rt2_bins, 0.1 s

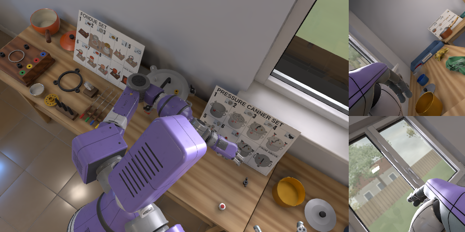R 358 -300 512, 51 86 -7, 84 -47 27, 96, tips 15 -12 123, 21 106 124, 4 106 125, -13 107 122. L 480 -41 238, 35 -33 -87, -37 81 -46, 38, tips 15 -21 124, 24 -73 126, 6 -73 125, -10 -40 66. Base. Camera 46 -172 1335, 28 35 -90, 84 -54 5

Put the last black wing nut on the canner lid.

0 128 128 128 128 128 128 0 128 128 128 128 128 128 128 128 128 128 128 128 133 113 113 137 140 129 154 128 128 128 128 128 128 128 128 128 128 128 128 128 128 128
